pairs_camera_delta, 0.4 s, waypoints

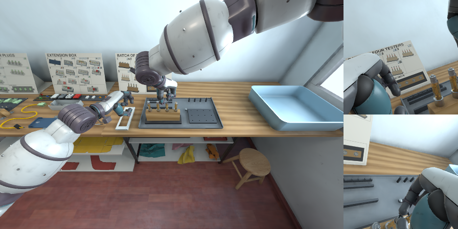R -24 -70 618, -2 70 71, 67 -52 52, 0, tips 23 42 134, 27 69 136, 9 56 78. L -217 -43 623, 39 25 89, -7 97 -24, 10, tips 24 -36 133, 26 -80 135, 9 -54 93. Base. Head 0 45. Camera 544, 0 -71 -71

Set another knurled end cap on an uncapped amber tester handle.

R: position x=-1 y=+3 z=-1 rotation rx=-0.3 ry=+29.5 rz=+28.0 grip=-1 thumb thumb_x=+1 thumb_y=+8 thumb_z=-4 index index_x=+1 index_y=-8 index_z=-4 middle middle_x=+0 middle_y=+0 middle_z=+0 | L: position x=+0 y=+0 z=+0 rotation rx=+0.0 ry=+0.1 rz=+0.0 grip=+1 thumb thumb_x=+0 thumb_y=+0 thumb_z=+0 index index_x=+0 index_y=+0 index_z=+0 middle middle_x=+0 middle_y=+0 middle_z=+0 | base forward=+0 left=+0 turn_left=+0.0
